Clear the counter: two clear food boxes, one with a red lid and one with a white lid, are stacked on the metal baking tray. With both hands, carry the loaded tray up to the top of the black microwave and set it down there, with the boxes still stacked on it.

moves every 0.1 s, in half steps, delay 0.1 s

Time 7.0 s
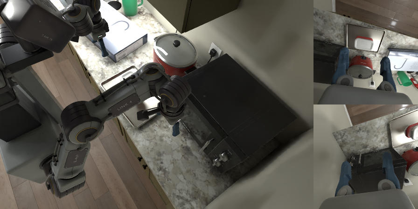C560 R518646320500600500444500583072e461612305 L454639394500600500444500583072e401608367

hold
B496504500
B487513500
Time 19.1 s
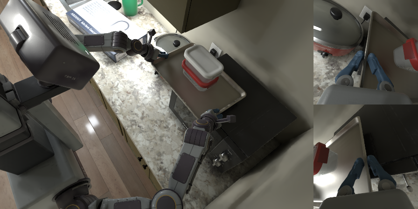C560 R574679348559552562552534422008e517650260 L521679426579553531553466422008e419645404

hold
R501498499 L501498499500500500500
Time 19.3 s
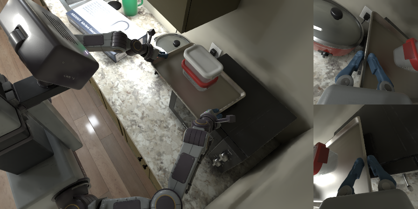C560 R574679348559552562552534422008e517651260 L521679426579553531553466422008e419645404

R508498494 L507498495
R516498488 L516498488
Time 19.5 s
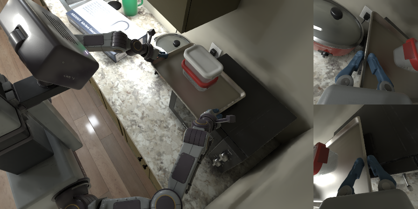C560 R574679348559552562552534422008e517651260 L521679426579553530553466422008e419645404

R536500476 L536500476
R555502461 L552502461
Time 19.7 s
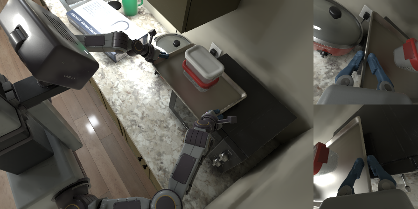C560 R575679347558552562552534422008e517651260 L523679425579553530553466422008e420645404

R574502449 L571502446
R587504438 L582504437
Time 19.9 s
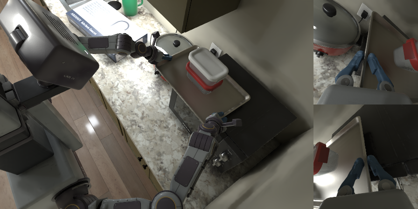C560 R580679343558552562553534422008e517651259 L527680422579554530553466423008e424645402

R594504434501502499500 L591504431503500497500
R595504432 L592504430
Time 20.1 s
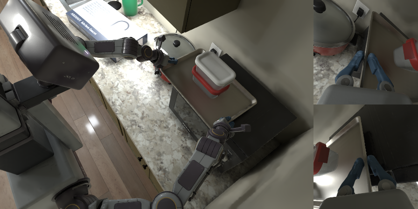C560 R587680338558553563553534422008e517652258 L534680417579554530553465423008e430645397

R589504435500502497500 L587504436503498497500
R580506443 L578506442
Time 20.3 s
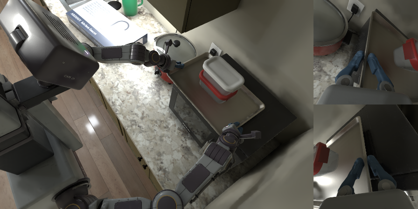C560 R595681333557553563553535423008e518653259 L542681411579554530553466423008e438647391

R562512454 L562512454
R548516465 L547516464
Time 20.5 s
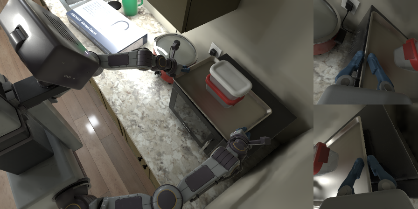C560 R601682328557553563553534423008e518654263 L548682406578554531554466423008e445649383

R532522477 L532520477
R521524486 L521522486
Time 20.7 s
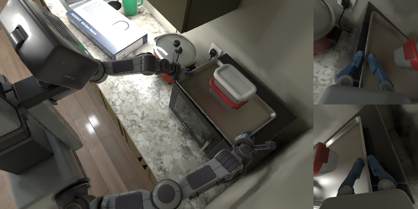C560 R605683325558552563553534422008e518655266 L552684403579554531554466423008e449652377

R512520492 L512520492
R508518497 L507518498
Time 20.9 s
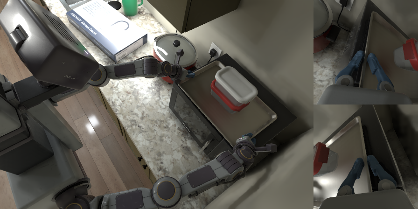C560 R606685324558552562553534422008e518657268 L553686402579554531554466423008e451655374

hold
L501506501
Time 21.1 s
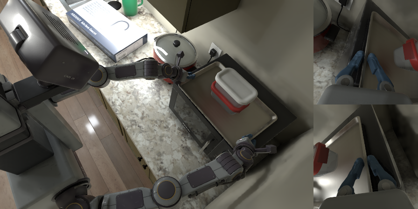C560 R607687324558552562553534422008e518658268 L554687402579552531553466423008e452656374

R500500500
hold
hold
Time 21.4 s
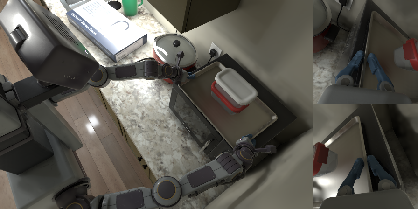C560 R607687324559552562553534422008e518659268 L554687402579552531553466423008e452656374

hold
R500502500500500500516 L500504500500500500516
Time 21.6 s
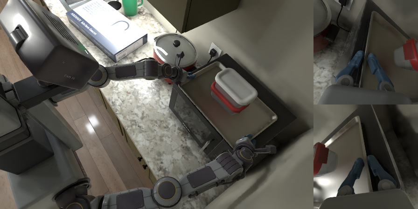C560 R607687324559552562553534422008e518659268 L554687402579552531553466423008e452656374

hold
hold
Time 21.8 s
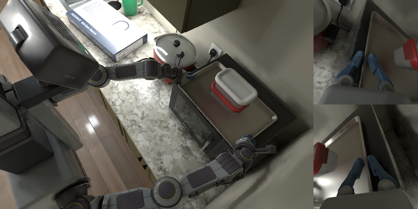C560 R607687324559552562553534422008e518659268 L554687402579552531553466423009e452656374

hold
R500502500
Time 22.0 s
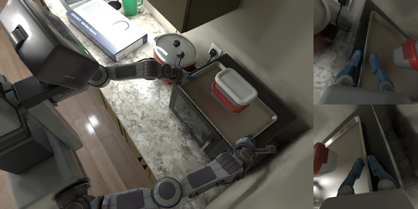C560 R607687324559552562553534422008e518659268 L554687401580552531553465422019e452656374

hold
hold
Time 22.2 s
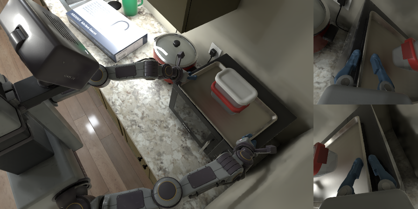C560 R607687324559552562553534422016e518659268 L554687401580552531553465422023e452656374

hold
hold
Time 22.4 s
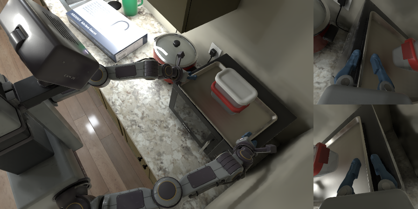C560 R607687324559552563553534422023e518659268 L554687401580552531553465423023e452656374

hold
R498498496 L495502506
R497486492 L490488505
R486464492 L476468508
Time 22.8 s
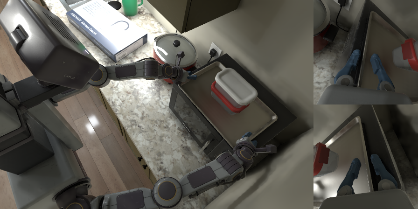C560 R607687324559552562553534422024e518659268 L554686402580552531553465423024e451656374

R466436499 L461440510499500501500
R445424515500500500531 L443428521499500501531
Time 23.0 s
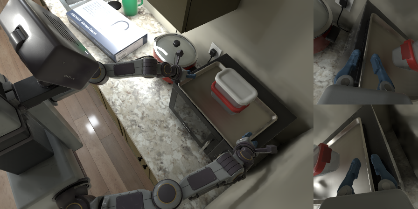C560 R606683323559552562553534422024e518657266 L552684402579552532553466423024e450654376

R426428533 L426430536
R413436547 L417436546
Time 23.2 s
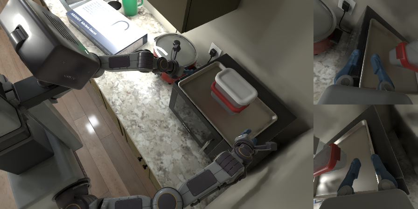C560 R601677324559552562553534422024e518653261 L547678404579552532554466423026e446649381

R407440556 L412438552
R405442559 L412440552
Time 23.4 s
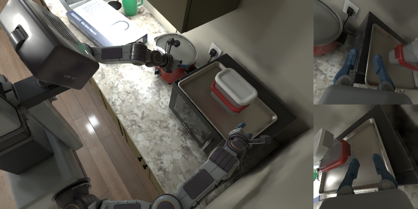C560 R594672328559552562552534422035e517650257 L540672408579552532554466423040e440644387

R408442559 L412442552
R414448554 L418448547
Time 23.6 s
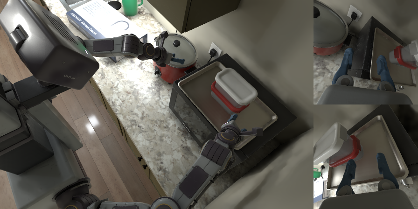C560 R587667333559552562552534422052e516647255 L533667412579552532554466423055e432640393

R428456548 L431456540
R449470535 L450470530
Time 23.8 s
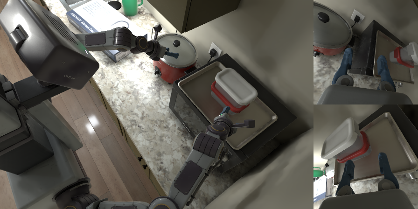C560 R580663338559552562553534422055e515645255 L526663416579552532553466423055e426638397

R471484520 L471482517
hold
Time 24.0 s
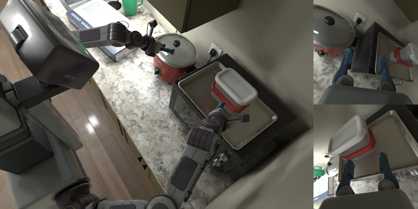C560 R575660340559552562553534422055e514642257 L522660419579552531553466423055e421637399

hold
R499498501
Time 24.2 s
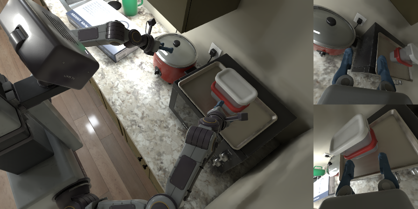C560 R575660341559552562553534422055e514642257 L521660419579553531553466423055e420636400

hold
hold
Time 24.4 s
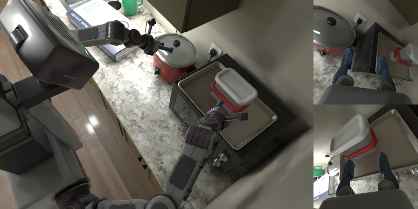C560 R575660341559552562553534422055e514642257 L521660419579553531553466423055e420636400

hold
hold
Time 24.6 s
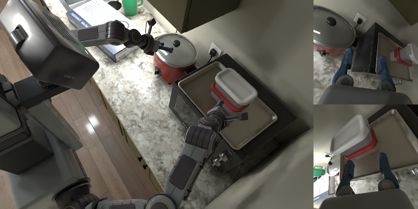C560 R575660341559552562553534422055e514642257 L521660419579553531553466423055e420636400

hold
hold
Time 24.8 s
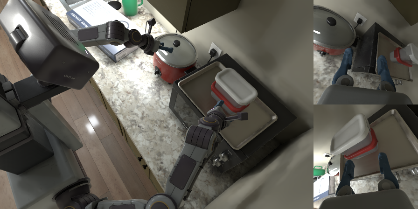C560 R575660341559552562553534422055e514642257 L521660419579553531553466423055e420636400

hold
hold
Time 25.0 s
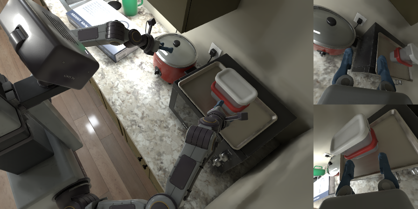C560 R575660341559552562553534422055e514642257 L521660419579553531553466423055e420636400

done
